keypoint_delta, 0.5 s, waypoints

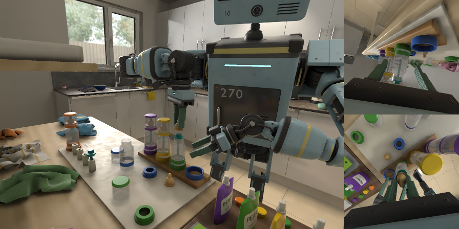R 30 187 606, 0 100 -1, -41 1 91, 25. L 90 279 594, -84 51 17, -20 -1 -98, 72. Base. Camera 380, 1 25 97, 100 -3 0

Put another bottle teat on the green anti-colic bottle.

R501509501499499505502499496 L500500500 B500500500
